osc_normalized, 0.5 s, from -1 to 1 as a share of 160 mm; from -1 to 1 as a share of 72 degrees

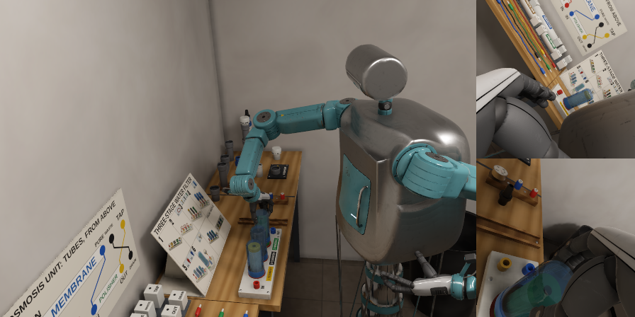R 378 -247 152, 1 -1 -100, -77 -64 0, 51, tips 15 15 124, 24 81 126, 6 80 125. L 63 203 218, 24 -97 3, -91 -22 34, 96, tips 15 12 123, 21 -106 124, 4 -106 125. Base. Camera 588 1044 1017, -10 -90 -42, -98 15 -9

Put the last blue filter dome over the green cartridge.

[0.001, 0.001, -0.042, 0.000, 0.000, 0.000, 0.24, 0.000, 0.006, -0.001, 0.000, 0.000, 0.000, 0.001, 0.013, 0.006, 0.000, 0.000, 0.000, 0.000, 0.000, 0.000, -1.00, 0.000, 0.000, 0.000, 0.000, 0.000, 0.000, 0.000, 0.000, 0.000, 0.000, 0.000, 0.000]
